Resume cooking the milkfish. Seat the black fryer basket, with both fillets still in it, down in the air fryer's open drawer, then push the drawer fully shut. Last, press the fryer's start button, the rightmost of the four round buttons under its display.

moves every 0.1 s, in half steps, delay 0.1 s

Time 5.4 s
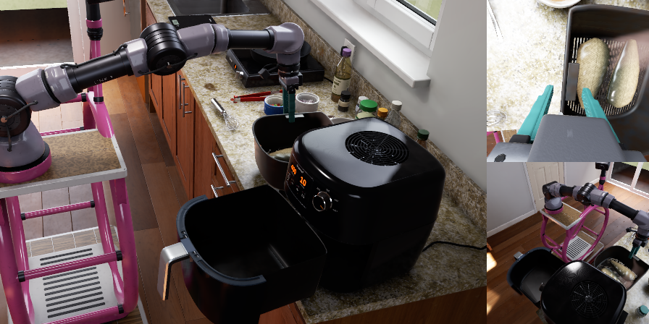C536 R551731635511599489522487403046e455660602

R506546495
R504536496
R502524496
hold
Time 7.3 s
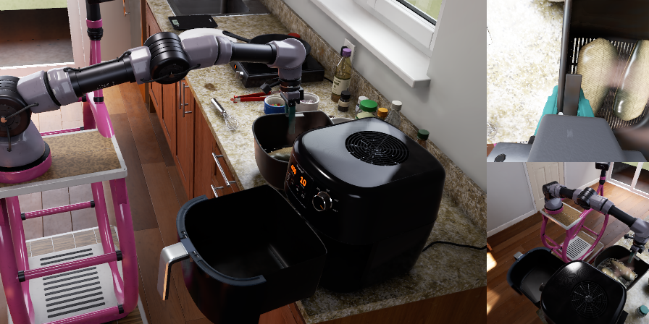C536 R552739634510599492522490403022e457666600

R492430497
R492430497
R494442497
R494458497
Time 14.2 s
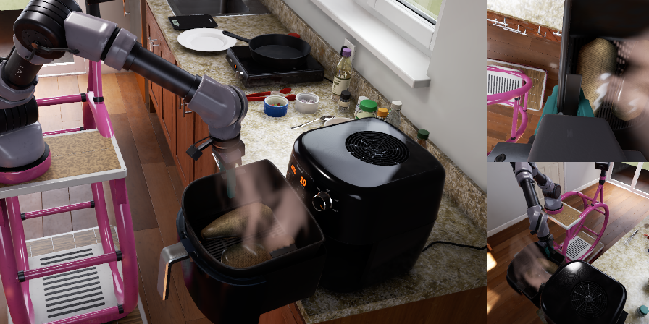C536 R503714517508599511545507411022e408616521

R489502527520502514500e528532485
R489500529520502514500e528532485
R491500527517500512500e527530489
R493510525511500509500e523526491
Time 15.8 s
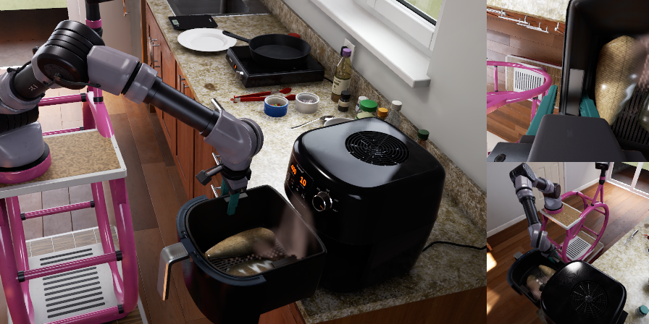C536 R502730522494596528542528414033e418628516

R498500502500502500511
R498500502
hold
hold
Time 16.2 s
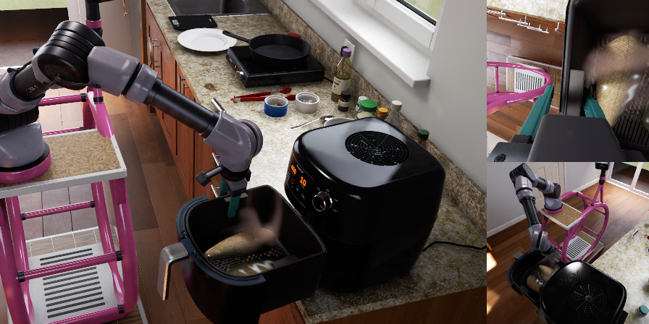C536 R502730523494596529541529413044e418628516

hold
hold
hold
R500498502
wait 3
R500480498
R501460492
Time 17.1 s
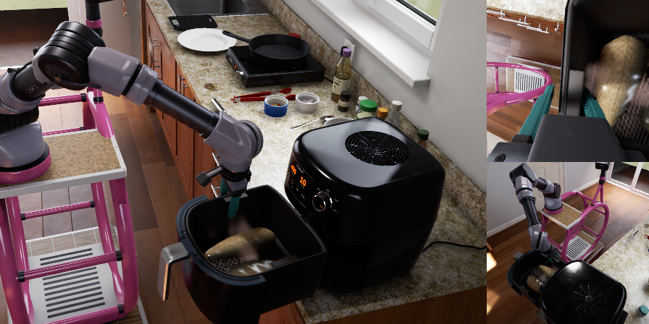C536 R502730523494596529541529413044e419629516

R500434482
R495420472500500498500
R473430457497500494500
R445452442495500489460
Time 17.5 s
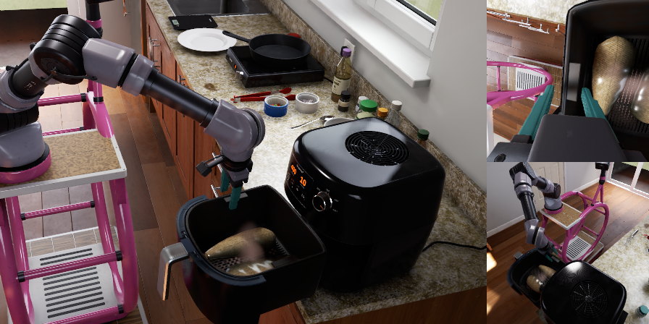C536 R502719519494596528541528413044e416625517

R426478434492500487460
R420490433490502485460
R418498435490502485500
R418500433490502485480
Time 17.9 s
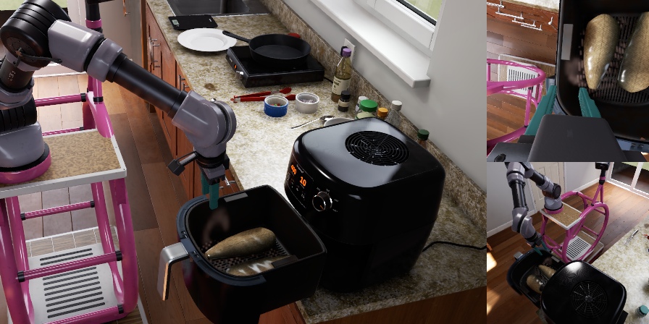C536 R489713506503597524543520412020e401615515

R418502433492500485500
R420502433492500485500
R420502431490502487500
R423506428490502487500
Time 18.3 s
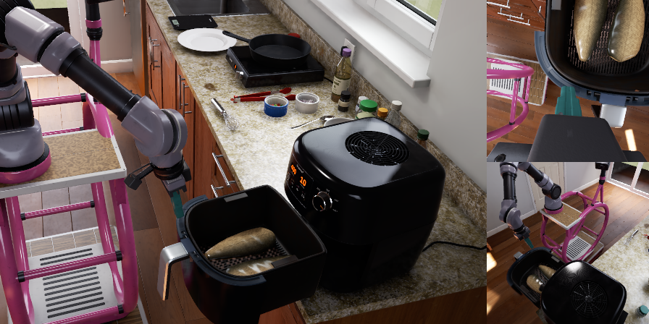C536 R473714492514597518544510411000e384608515

R441520422493500489500
R460536418495500491500
R487546421495500494500
R502548429
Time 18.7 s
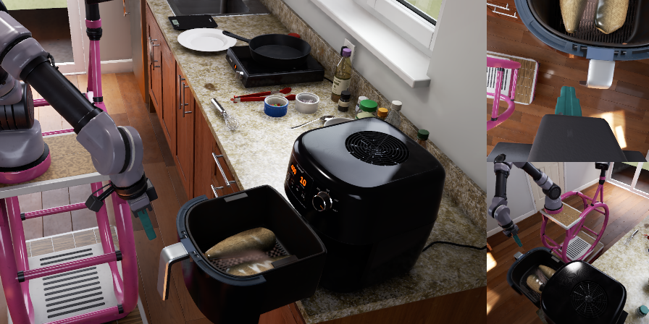C536 R460718476522597513544502410000e373608511

R510540450
R509526469
R505510487
hold
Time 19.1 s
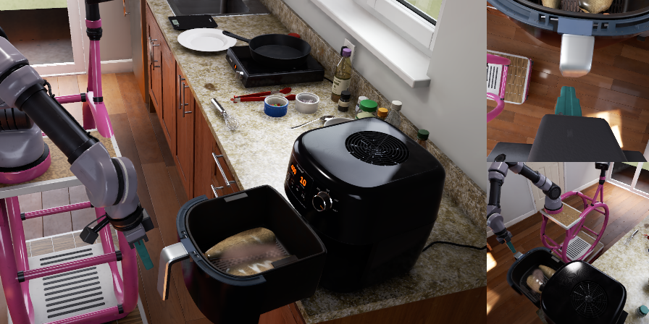C536 R461726464523597512544500410000e375616502

hold
R500498502
hold
R509498507
R524498515
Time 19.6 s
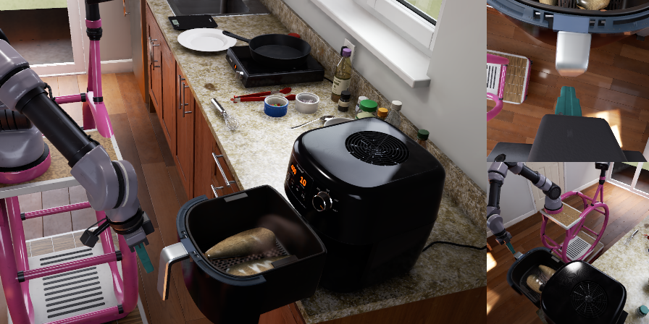C536 R461727464523597511544500410000e376616502

R539498522
R547498525
R558496532
R579498541
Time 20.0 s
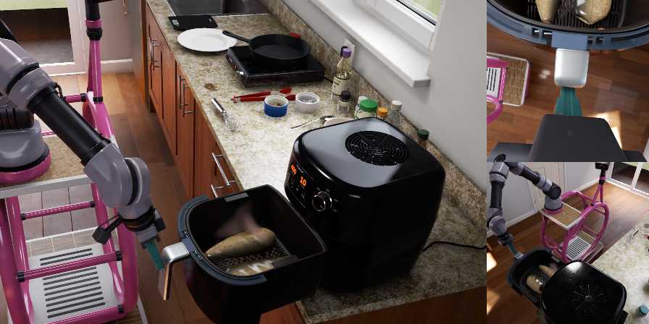C536 R467727467523597511544500410000e380617502

R592498550
R601498553
R601496555
R603498555
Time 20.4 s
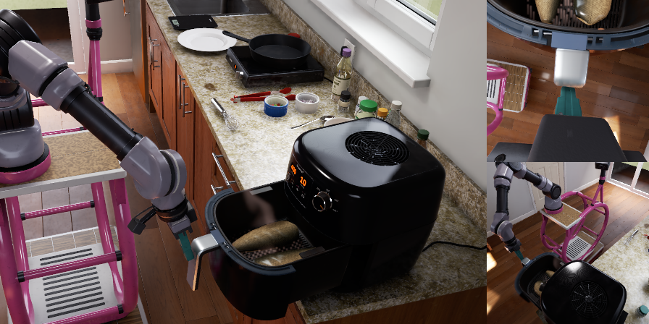C536 R484727475523597511544500410000e392620504

R603498553
R601498553
R601496553
R601498555
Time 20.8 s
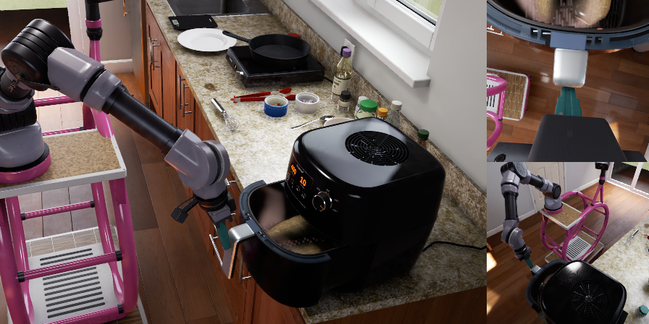C536 R505727485522597511544500410000e407626508

R592498550
R577498541
R558498530
R543498523
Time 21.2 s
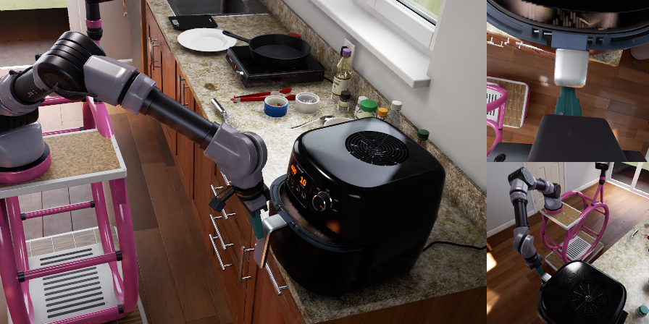C536 R524727495523597511544500410000e423635514

R532496518
R526498515
R519498512
hold
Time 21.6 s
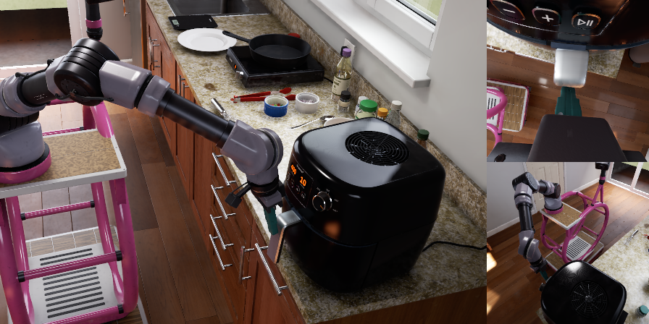C536 R531727498523597511544500410000e427638516

hold
hold
R494484503502500498500
R486466498503500494500e470480485
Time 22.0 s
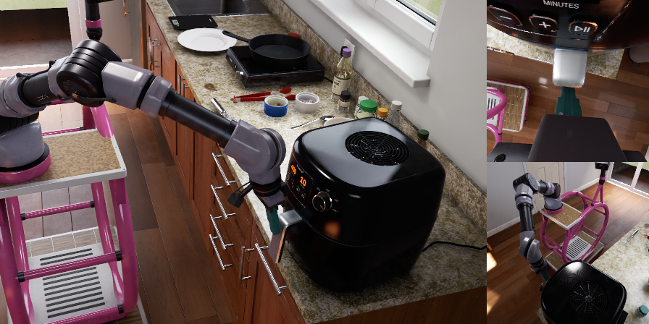C536 R531727497522597511544500410000e427638516

R487442493506500485500
R497426494511500477500
R517420504515500472500
R532424512515500472500
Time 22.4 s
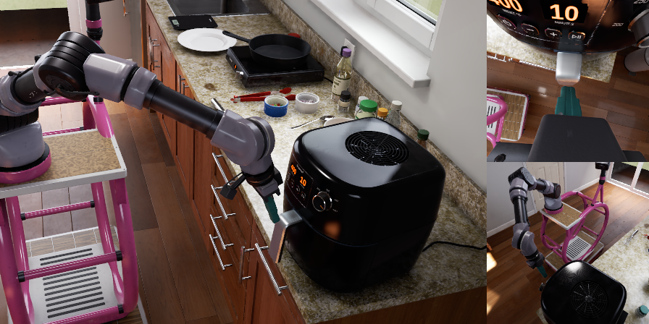C536 R531713497536592518544500410000e417632511

R547444523510500479500
R553464526505500487500
R547486525
R534494518
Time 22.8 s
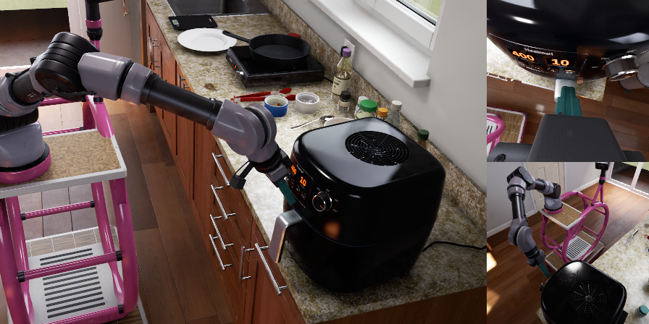C536 R541705501545587522544500410000e420634512

R524496513
R517496512
R511498507
hold
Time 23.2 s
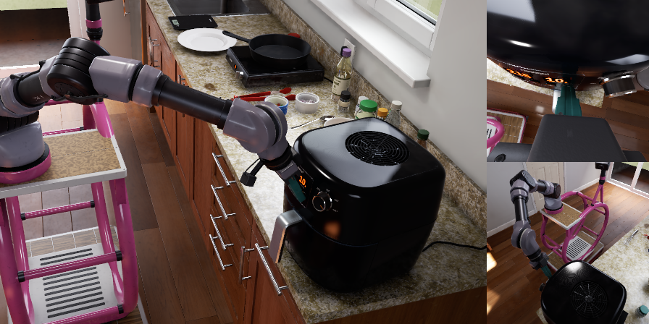C536 R544705502545587522544500410000e423636513

hold
hold
R486498500
R467494492502500498540
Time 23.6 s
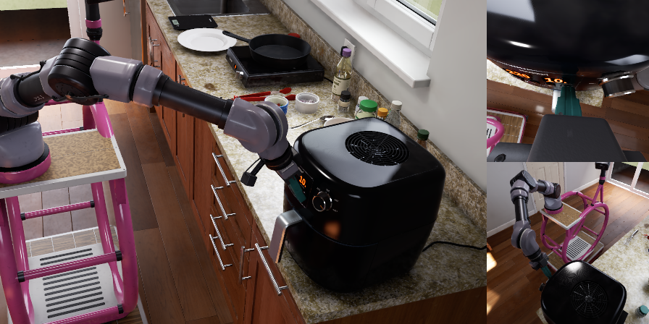C536 R544705502545587522544500410000e423636513

R446482482502500500540
R431468478500500500540
R425454476500500500540
R425450478500500500540
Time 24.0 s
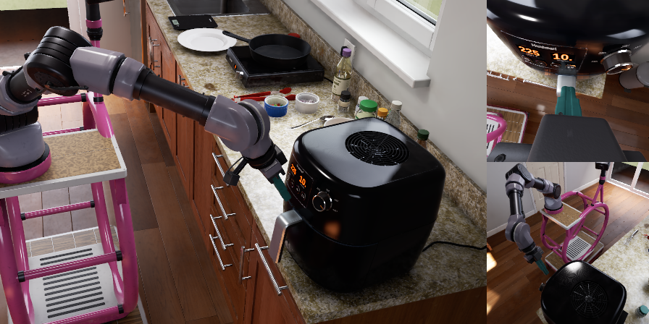C536 R532700498545586522544500410016e411627510

R440458485500500500540
R459470493500500500540
R480486498
hold
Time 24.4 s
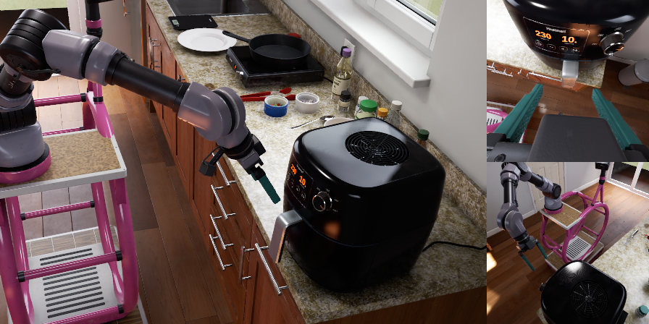C536 R523694496545586522543500410080e403621510

hold
hold
hold
hold
